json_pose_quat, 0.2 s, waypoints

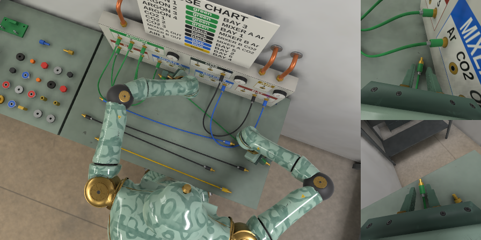R 402 -310 862, -18 -61 -77, -96 28 0, 27. L 597 230 864, 22 61 -76, 94 -33 1, 28. Base. Camera 254 35 2072, 15 5 -99, 35 -94 0
{"right": {"position": [0.402, -0.310, 0.862], "rotation": [0.274, 0.563, -0.753, 0.203], "gripper": 0.027}, "left": {"position": [0.597, 0.230, 0.864], "rotation": [0.194, -0.766, -0.543, -0.284], "gripper": 0.028}, "base": [0.000, 0.000, 0.000]}

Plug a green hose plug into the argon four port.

{"right": {"position": [0.400, -0.314, 0.847], "rotation": [0.273, 0.563, -0.753, 0.203]}, "left": {"position": [0.601, 0.240, 0.847], "rotation": [0.189, -0.778, -0.526, -0.286]}}
